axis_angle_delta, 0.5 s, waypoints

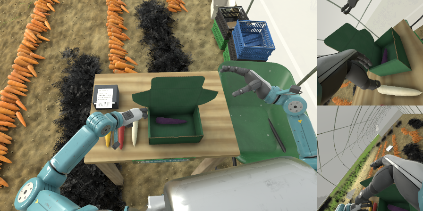R 479 -162 385, -6 100 4, 100 6 -7, 96, tips 15 -12 123, 21 106 124, 4 106 125. L 460 172 137, 26 -13 -96, -47 85 -24, 53, tips 15 -13 125, 21 -81 125, 4 -81 125. Base. Camera 76 132 929, 50 -6 -86, -6 -100 4

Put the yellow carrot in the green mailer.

right position: 0.0 0.0 0.0
left position: 1.5 16.7 -5.0; rotation: -0.05 0.02 -1.00 29.1; gripper: 5.3; thumb: 0.0 0.0 0.0; index: 0.0 0.0 0.0; middle: 0.0 -0.1 0.0
base: 0.0 0.0 0.0
